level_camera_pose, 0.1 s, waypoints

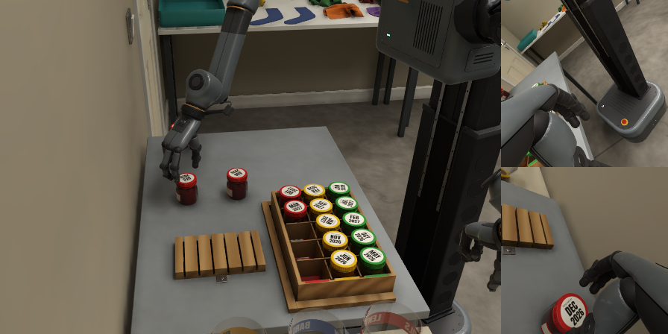R -169 692 1089, 0 100 0, -61 0 -79, 63, tips 17 7 124, 27 86 125, 6 87 125, -13 40 67. L 443 665 698, 0 100 0, 13 0 -99, 60, tips 16 -8 124, 27 -85 125, 6 -85 125, -13 -40 67. Camera 793, 0 53 85, 100 0 0
R458673522500600500439500421063t500500500i500500500m500500500r500500500 L611666424500600500513500401060t500500500i500500500m500500500r500500500

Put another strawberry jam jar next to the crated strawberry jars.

R458678522500600500439500421060t500502500i500498500m500497500r500500499 L611666424499600500513500401060
